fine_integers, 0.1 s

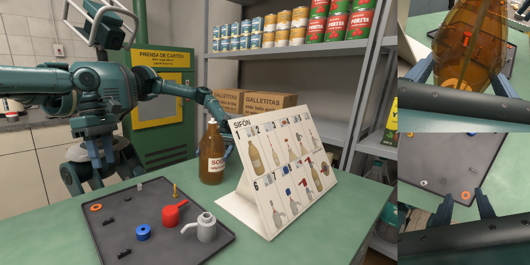R 340 -294 153, 23 -8 -97, 21 -97 13, 40. L 533 -12 98, 4 -97 -25, -100 -4 -1, 92. Base. Camera 783 -618 382, -43 86 -29, 89 45 1
34037,-29406,15287,29939,3483,3298,3969,53254,-1169,9794,14221,-13778,11156,9227,0,0,0

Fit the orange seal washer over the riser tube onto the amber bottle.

31946,-31031,10849,30578,4527,1265,3969,53264,-1156,9805,14216,-13776,11159,8234,-32,-13,0
